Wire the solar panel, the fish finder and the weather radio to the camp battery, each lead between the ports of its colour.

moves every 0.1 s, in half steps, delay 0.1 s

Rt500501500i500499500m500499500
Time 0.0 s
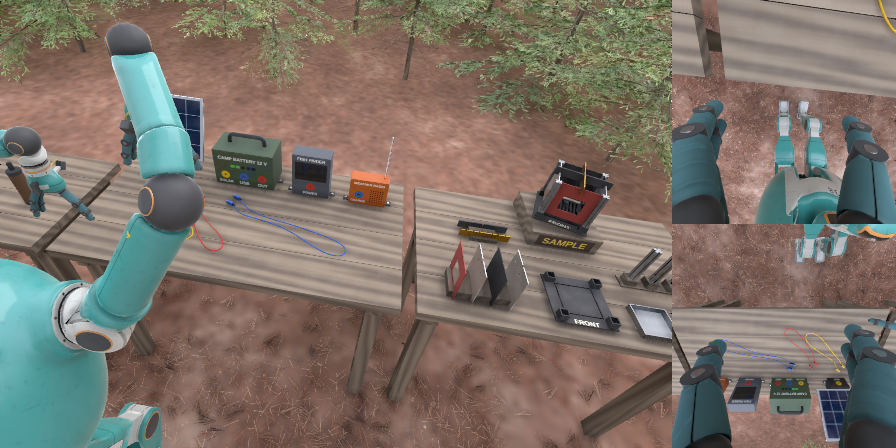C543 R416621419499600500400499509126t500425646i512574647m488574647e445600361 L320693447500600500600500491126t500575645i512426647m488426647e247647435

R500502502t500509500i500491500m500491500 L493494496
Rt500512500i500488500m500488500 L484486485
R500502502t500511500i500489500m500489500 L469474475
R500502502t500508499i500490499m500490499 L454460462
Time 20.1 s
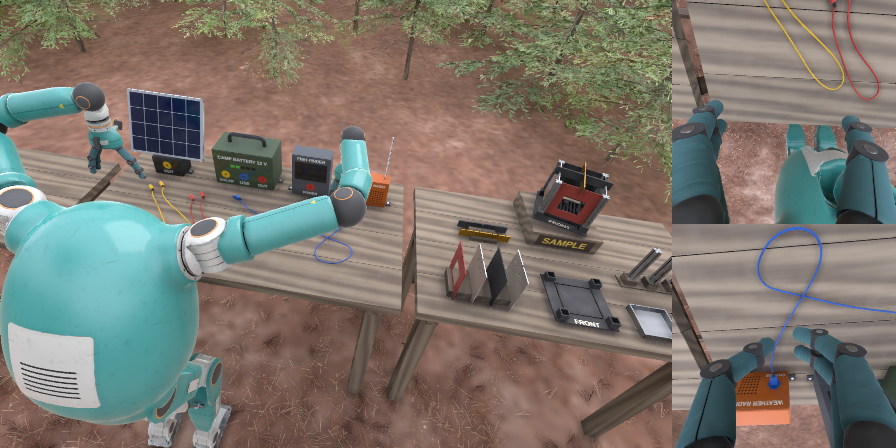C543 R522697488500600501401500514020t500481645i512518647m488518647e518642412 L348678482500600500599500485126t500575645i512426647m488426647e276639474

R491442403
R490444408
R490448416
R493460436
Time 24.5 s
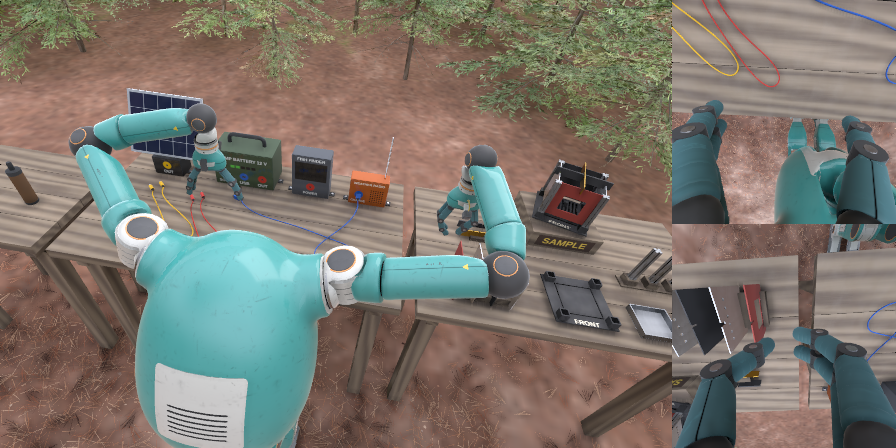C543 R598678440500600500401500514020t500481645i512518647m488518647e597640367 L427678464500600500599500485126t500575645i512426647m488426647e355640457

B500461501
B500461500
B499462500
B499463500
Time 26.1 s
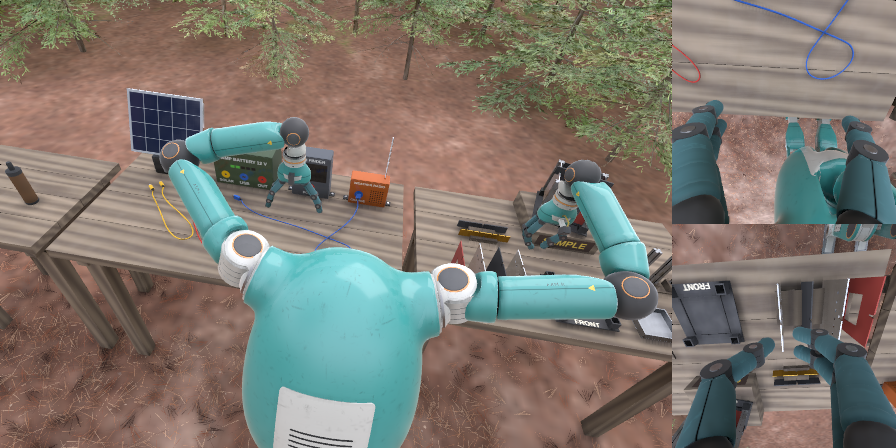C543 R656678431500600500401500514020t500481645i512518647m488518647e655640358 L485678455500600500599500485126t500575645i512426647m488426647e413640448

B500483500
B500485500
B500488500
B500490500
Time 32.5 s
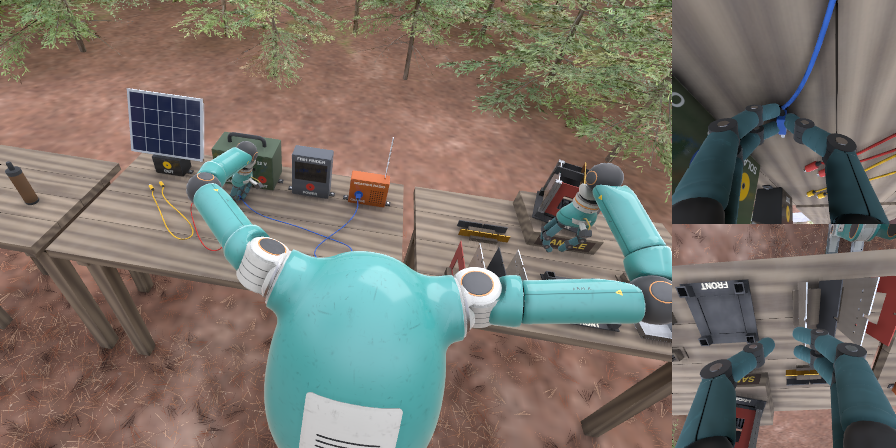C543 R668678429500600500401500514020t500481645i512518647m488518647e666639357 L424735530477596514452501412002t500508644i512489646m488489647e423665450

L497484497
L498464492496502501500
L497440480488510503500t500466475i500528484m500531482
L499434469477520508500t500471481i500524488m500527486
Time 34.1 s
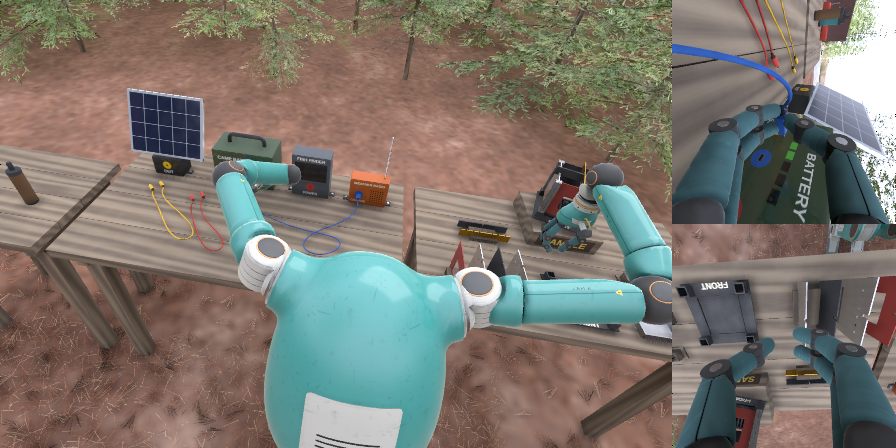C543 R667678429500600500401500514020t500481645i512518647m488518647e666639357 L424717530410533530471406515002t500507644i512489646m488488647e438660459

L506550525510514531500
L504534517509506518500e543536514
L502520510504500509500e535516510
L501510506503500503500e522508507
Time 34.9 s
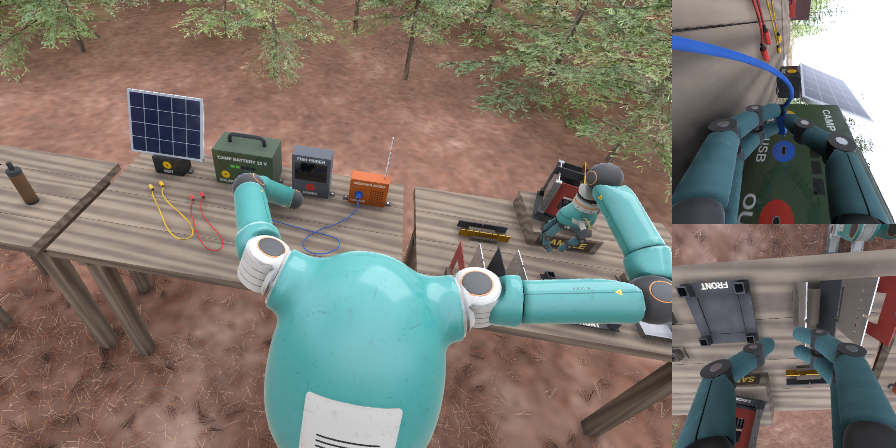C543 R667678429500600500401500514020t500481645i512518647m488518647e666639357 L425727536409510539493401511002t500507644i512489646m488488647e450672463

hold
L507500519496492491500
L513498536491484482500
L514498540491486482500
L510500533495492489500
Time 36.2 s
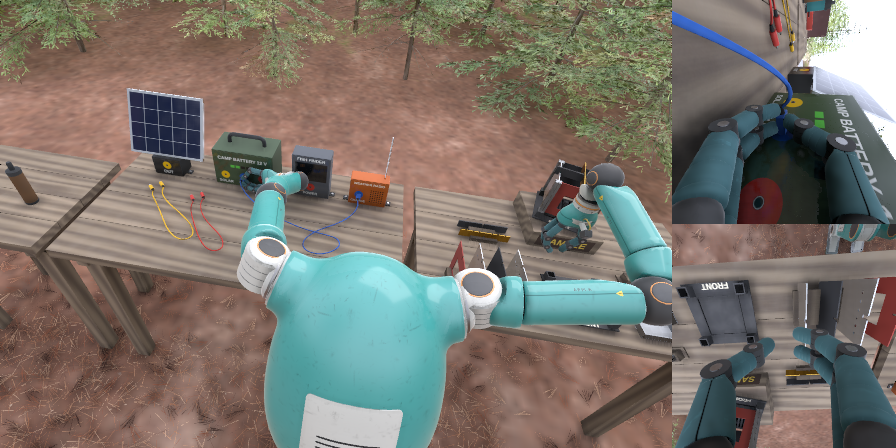C543 R667678429500600500401500514020t500481645i512518647m488518647e666639357 L428727546407523527480403515001t500507643i512488646m488488647e466681465

hold
L503502512
L501502506
L500502502
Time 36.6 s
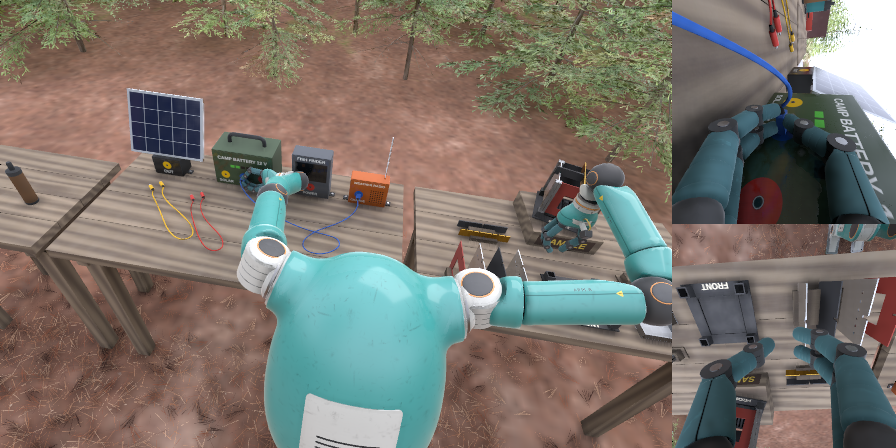C543 R667678429500600500401500514020t500481645i512518647m488518647e666639357 L428727546407523528480403515001t500507643i512489646m488488647e466681465

L500502498t500466475
Lt500475484i500522489m500525487
L502502500t500495496i500506496m500508495
Lt500510501i500495500m500496499
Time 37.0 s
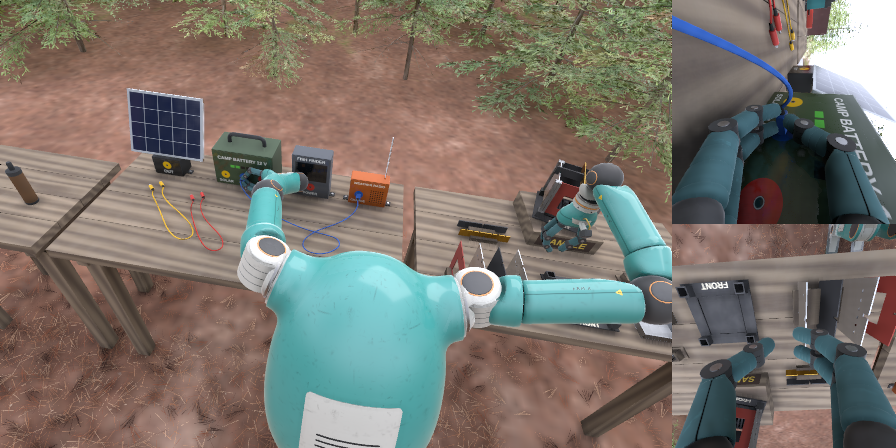C543 R668678429500600500401500514020t500481645i512518647m488518647e666639357 L428727546407523529480403515002t500507643i512489646m488488647e463679465

Lt500512502i500493501m500494499
Lt500512502i500492501m500493500
Lt500507501i500495501m500496500
Lt500502500i500499500
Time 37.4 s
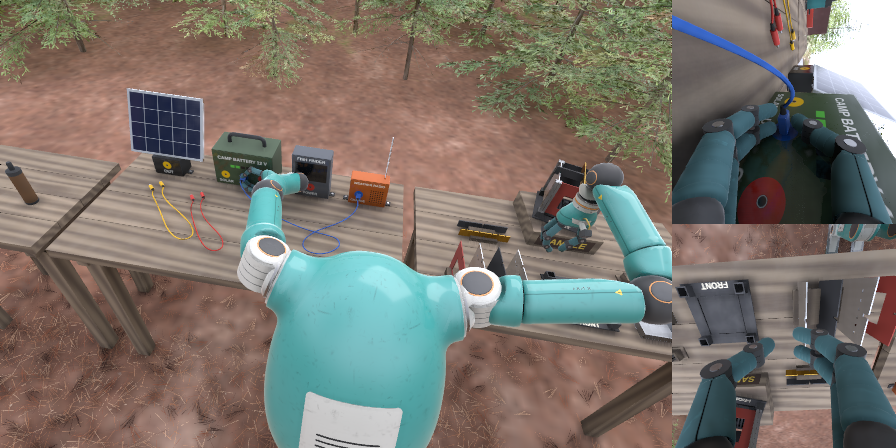C543 R667678429500600500401500514020t500481645i512518647m488518647e666639357 L428727546407524529480403515015t500516645i512484646m488484646e463679465

Lt500499500
hold
hold
L513496493
L525488486500500498500
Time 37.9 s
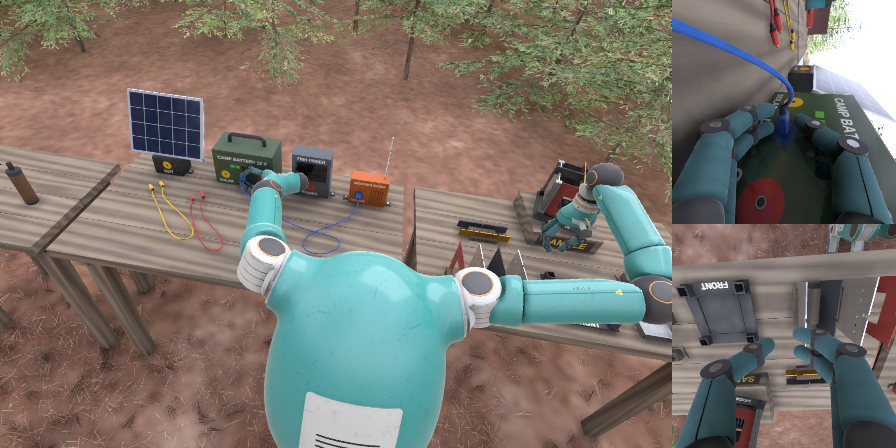C543 R667678429500600500401500514020t500481645i512518647m488518647e666639357 L428727546407523529480403515021t500519645i512482646m488481646e463679465

L526470471494498485500
L520454456489496472500m500501500
L510444448486492450500
L503448446481486431500
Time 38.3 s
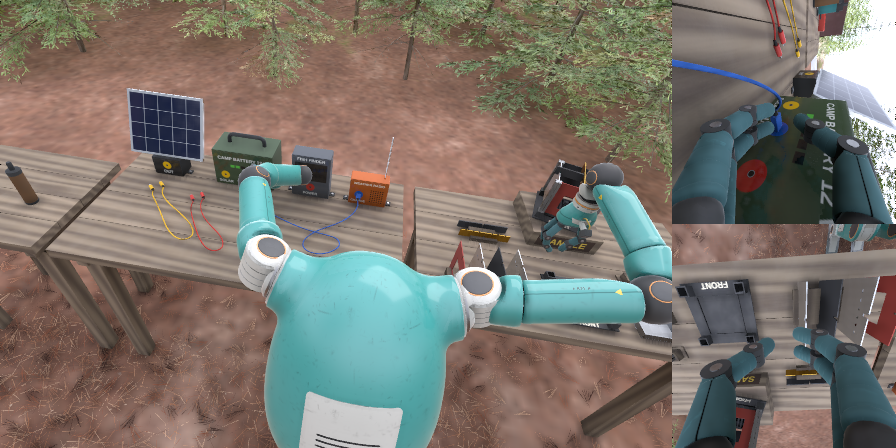C543 R668678429500600500401500514020t500481645i512518647m488518647e666639357 L433720538412539526466408519020t500519645i512482646m488482646e454667465

L497456453481484422500
L493468465482482418500
L490476469486482417500
L488482466488484418500
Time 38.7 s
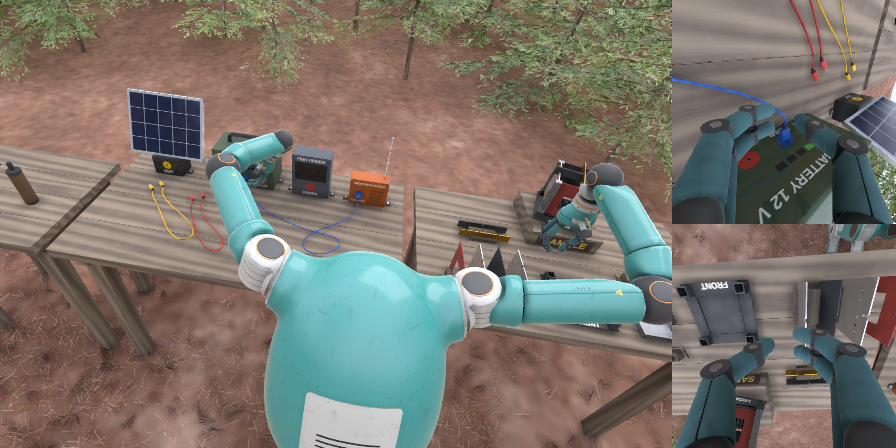C543 R667678429500600500401500514020t500481645i512518647m488518647e666639357 L434712529446584509419446522020t500519645i512482646m488482646e435653457

L481486449489486422500
L476488428493488430500e412488427
L477494413497492455500e416482416
L478500409498496482500
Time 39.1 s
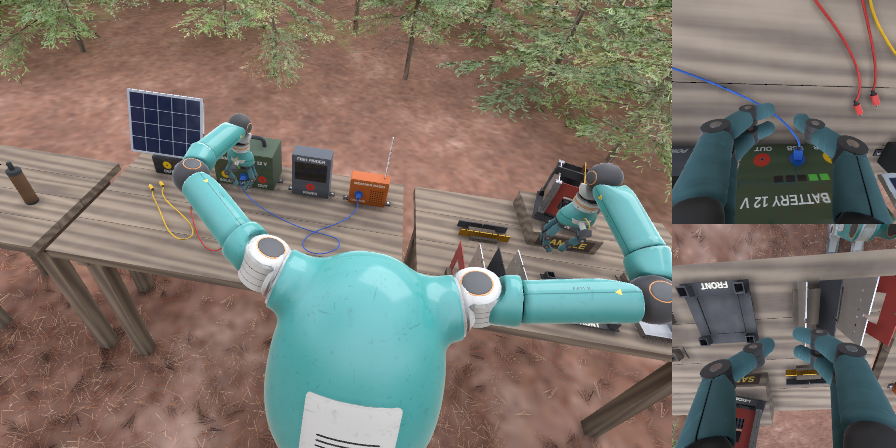C543 R667678430500600500401500514020t500481645i512518647m488518647e666639357 L430710516496600501401496515020t500519645i512482646m488482646e419650444

L484504426
L490504449
L494504475
L498502492
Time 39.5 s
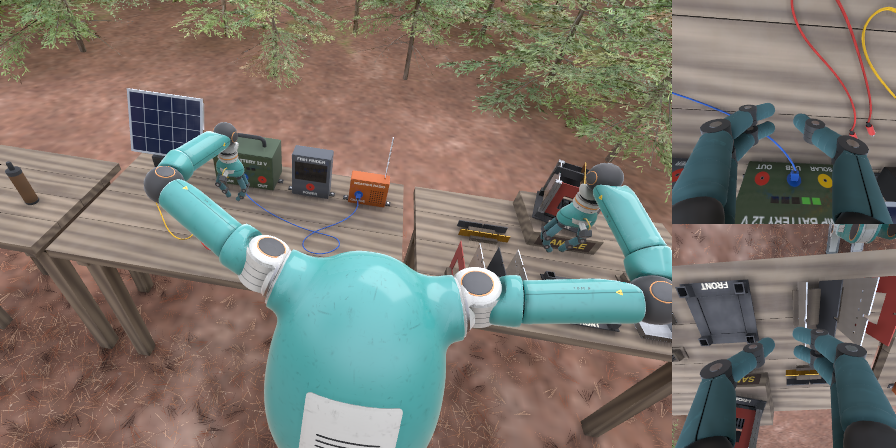C543 R668678429500600500401500514020t500481645i512518647m488518647e666639356 L427710501500600500401500514020t500519645i512482646m488482646e407647430

hold
L500500500
hold
B500502500
B500506500
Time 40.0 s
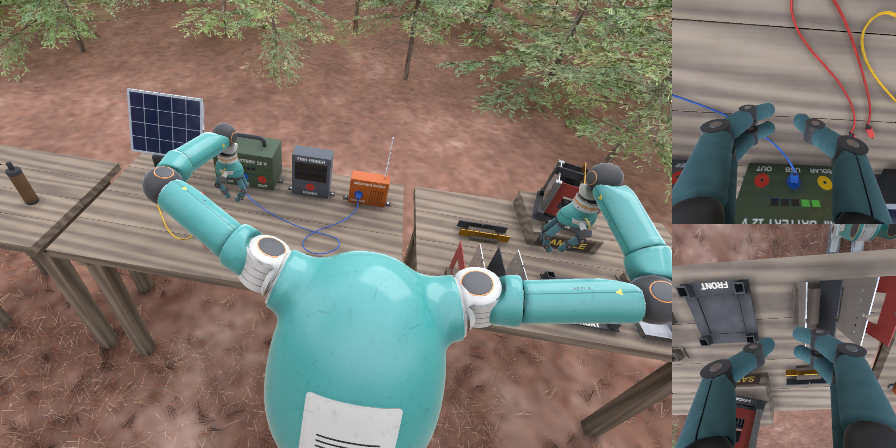C543 R667678429500600500401500514020t500481645i512518647m488518647e666639356 L427710501500600500401500514020t500519645i512482646m488482646e407647429

B500512500
B501518500
B501522500
B501526499
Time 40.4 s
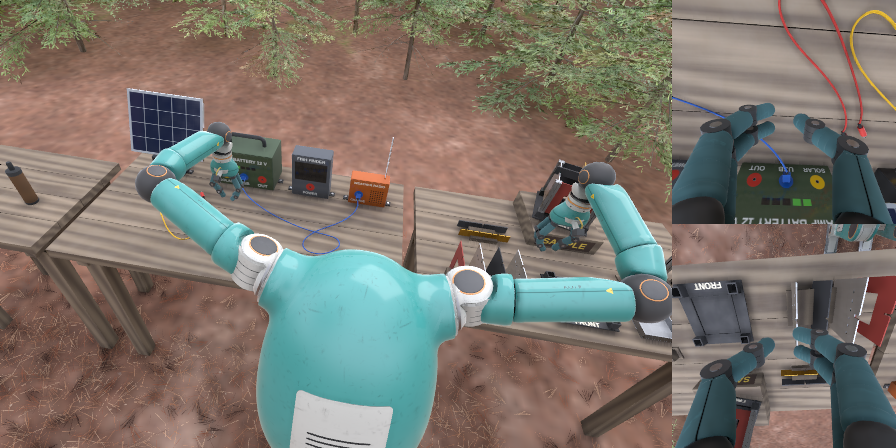C543 R662678430500600500401500514020t500481645i512518647m488518647e661639357 L422710502500600500401500514020t500519645i512482646m488482646e402647430

B500530499
B500533500
B501535500
B501536500
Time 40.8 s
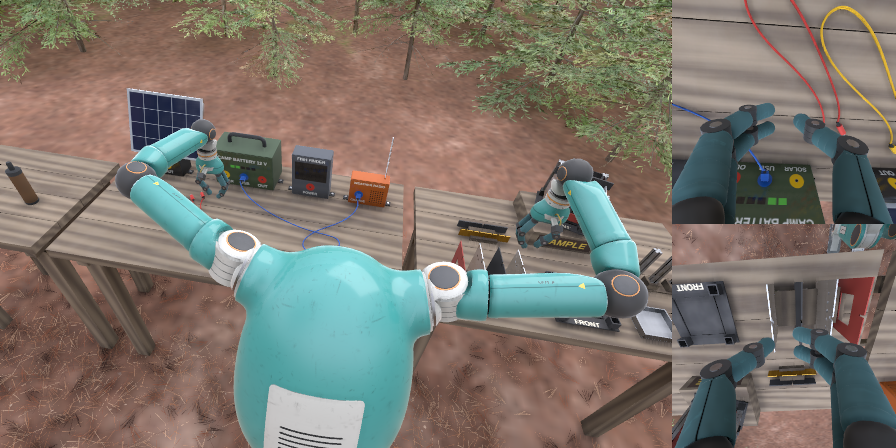C543 R649678432500600500401500514020t500481645i512518647m488518647e649639359 L408710504500600500401500514020t500519645i512482646m488482646e390647432

B501536499
B501535499
B501534500
B501532500
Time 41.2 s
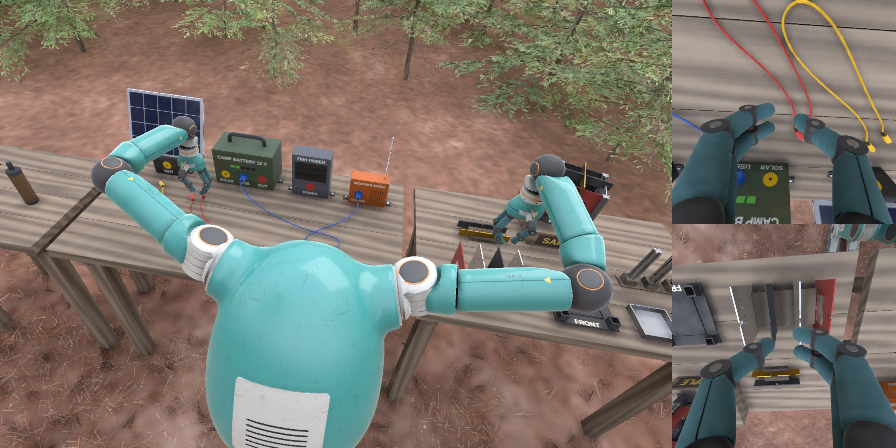C543 R633678435500600500401500514020t500481645i512518647m488518647e633639362 L393710507500600500401500514020t500519645i512482646m488482646e374647435

B501529500
B500525499
B500521500
B500516500
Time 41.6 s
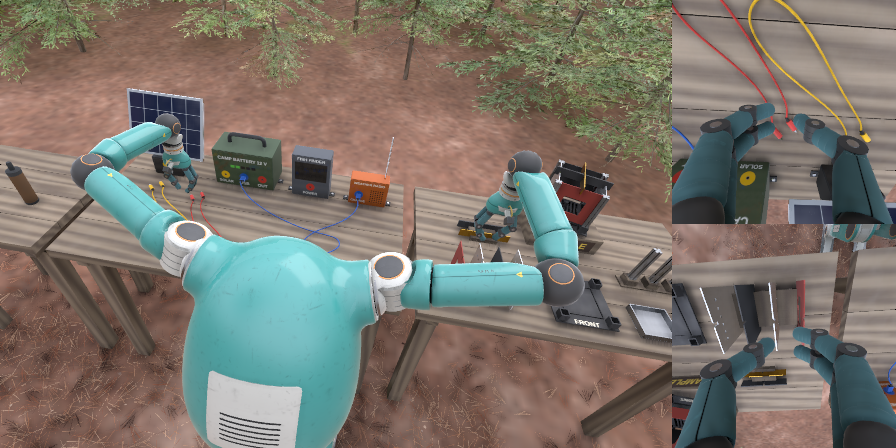C543 R621678437500600500401500514020t500481645i512518647m488518647e621639364 L381711509500600500401500514020t500519645i512482646m488482646e362647437

B501511500
B501505500
B505501500
B517500500
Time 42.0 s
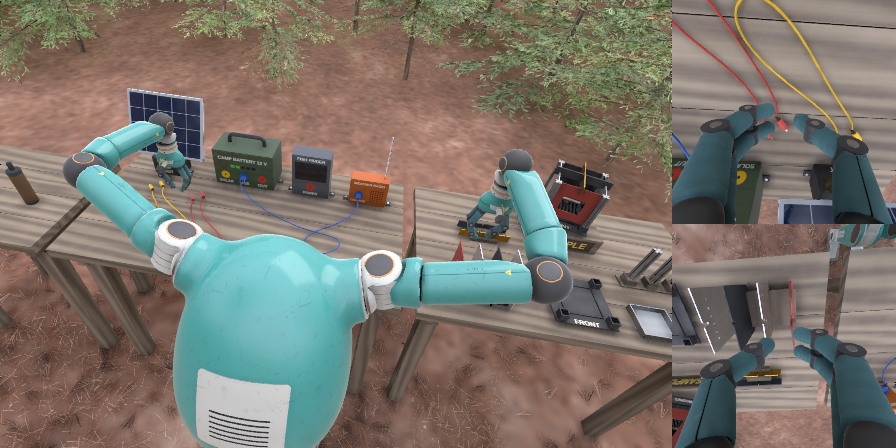C543 R617678438500600500401500514020t500481645i512518647m488518647e616639365 L377711510500600500401500514020t500519645i512482646m488482646e357647438

B530500500
B533500500
B523500500
hold
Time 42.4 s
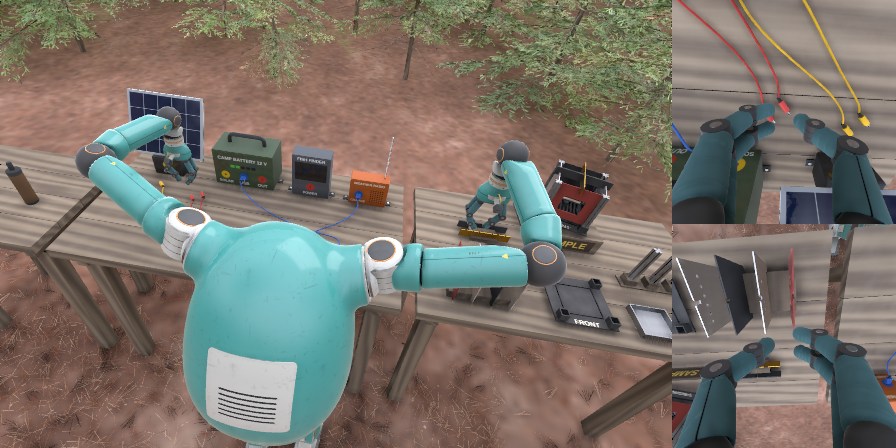C543 R619678450500600499401500514020t500481645i512518647m488518647e617639375 L379711523500600499401500514020t500519645i512482646m488482646e358647448

hold
hold
hold
hold
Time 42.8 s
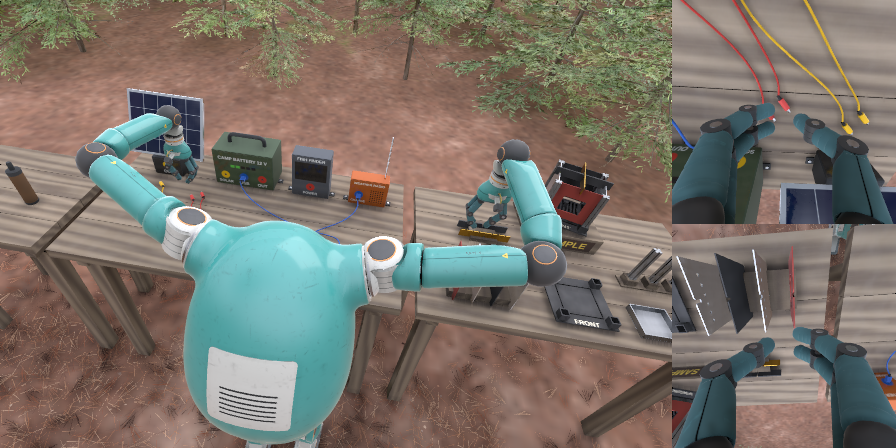C543 R619678449500600500401500514020t500481645i512518647m488518647e617639377 L379710522500600500401500514020t500519645i512482646m488482646e358647450

hold
hold
hold
hold
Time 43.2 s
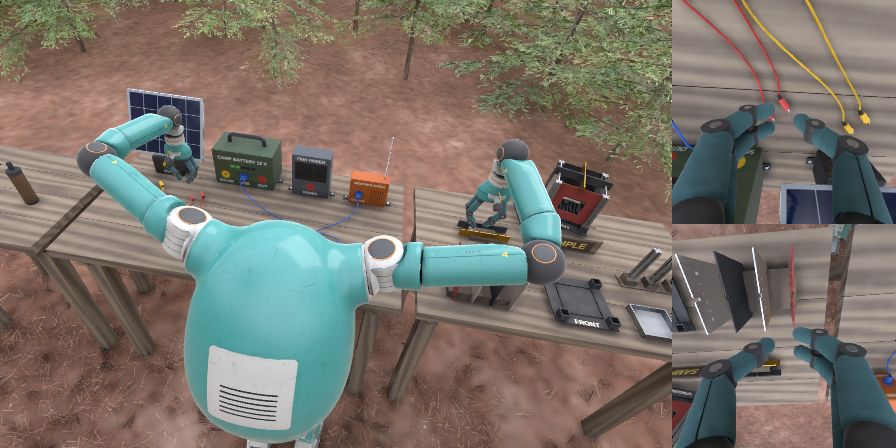C543 R619678449500600500401500514020t500481645i512518647m488518647e617639377 L379710522500600500401500514020t500519645i512482646m488482646e358647450

hold
Lt500507503i500493503m500493503
Lt500524505i500476505m500476505
Lt500540504i500459503m500457503
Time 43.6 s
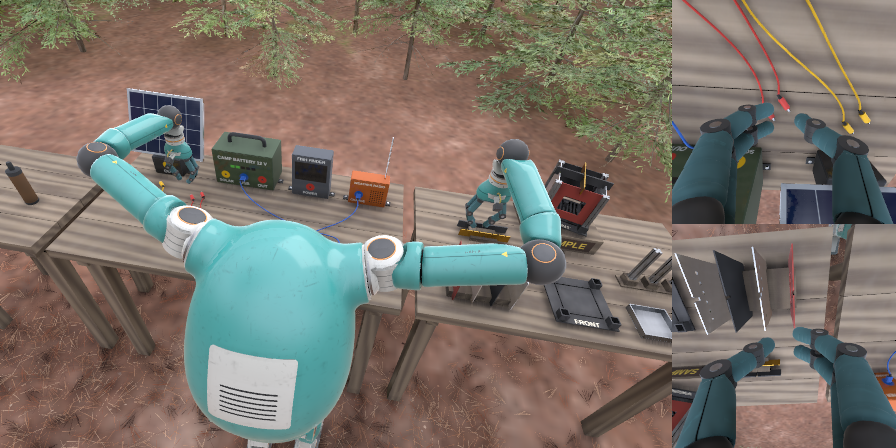C543 R619678450500600500401500514020t500481645i512518647m488518647e617639377 L379710522500600500401500514027t500523647i512478648m488479648e358647450

Lt500544498i500457498m500454498
Lt500531496i500465495m500465495
Lt500520495
hold
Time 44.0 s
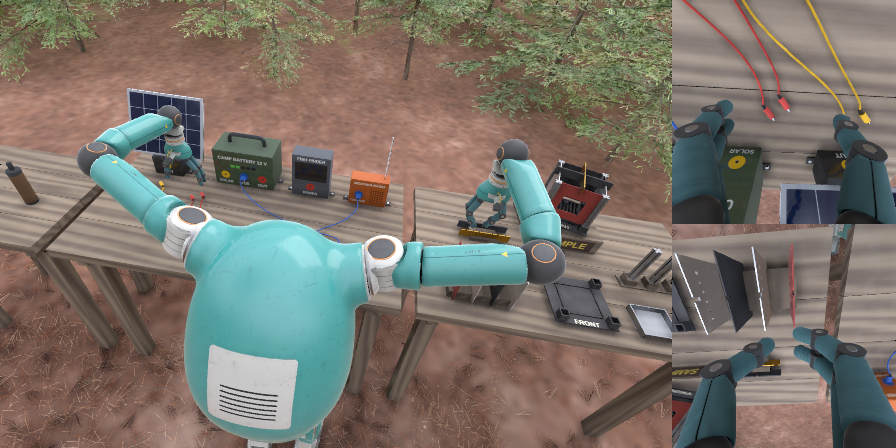C543 R619678450500600500401500514020t500481645i512518647m488518647e617639377 L379710522500600500401500514120t500568647i512432648m488431648e358647450

hold
hold
L506508507500490500500t500496500i500503500m500503500
L510518514500476500500t500488500i500512500m500512500
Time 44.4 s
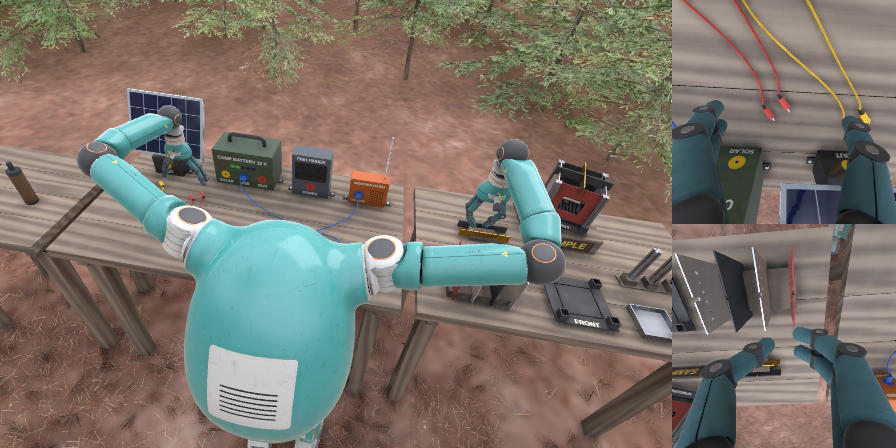C543 R619678450500600500401500514020t500481645i512518647m488518647e617639377 L379711522500600500401500513126t500575645i512426647m488427647e358647450

L516532525500460500500t500488500i500512500m500512500
L522542532500446500500t500490500i500511500m500511500
L527546535500440500500t500493500i500511500m500511500
L525544533500442502500t500494500i500511500m500511500
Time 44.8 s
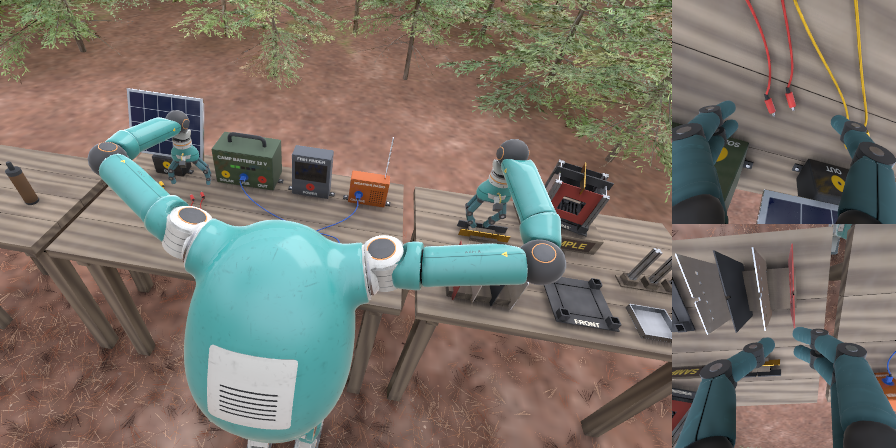C543 R619678450500600500401500514020t500481645i512518647m488518647e617639377 L383718528500600500402500480104t500561646i512440647m488440647e361650456

L516532525500458502500t500495500i500511500m500511500
L510520514502476500500t500494499i500511498m500511498
L506510507502486500500t500493499i500511494m500511494
L505506503500492500500t500492500i500512489m500512489
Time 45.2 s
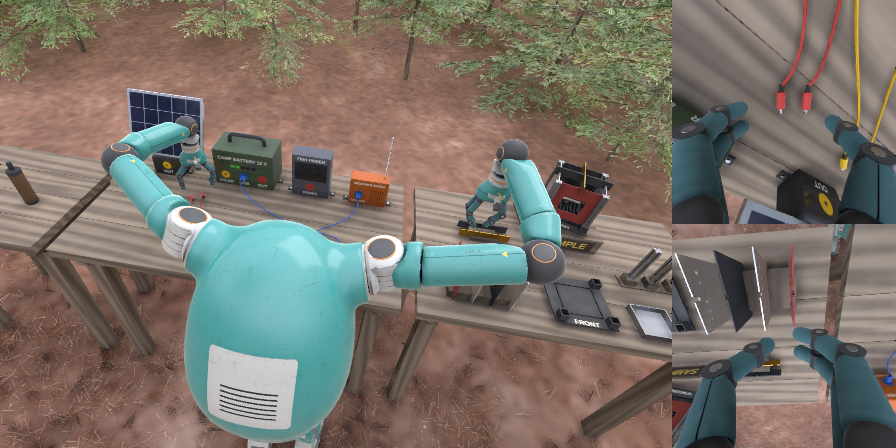C543 R619678450500600500401500514020t500481645i512518647m488518647e617639377 L387724533500600500411500454083t500554646i512454646m488454646e366654462

L503502503t500491499i500513486m500513486
Lt500491495i500511489m500511489
Lt500491492i500510494m500510494
Lt500491489i500509498m500510498
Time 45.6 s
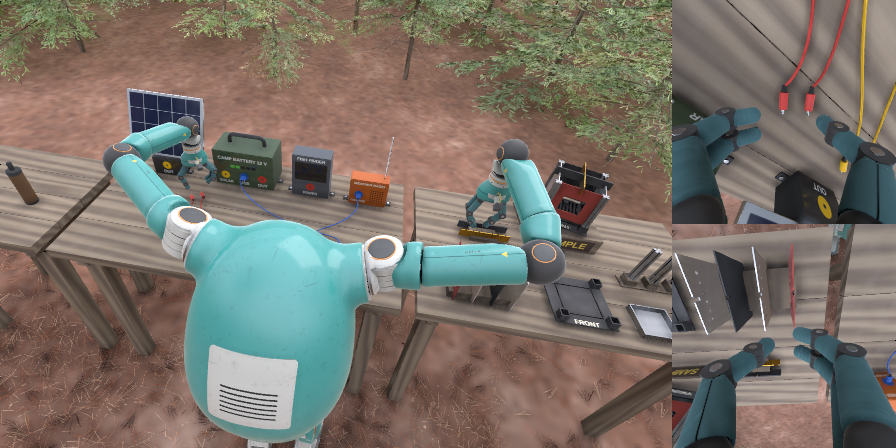C543 R619678450500600500401500514020t500481645i512518647m488518647e617639377 L387725533500600500412500452056t500543643i512470632m488470631e366654462

Lt500488488i500505499m500505499
Lt500490492i500505500m500505500
Lt500492496i500504500m500504500
Lt500494499m500503500
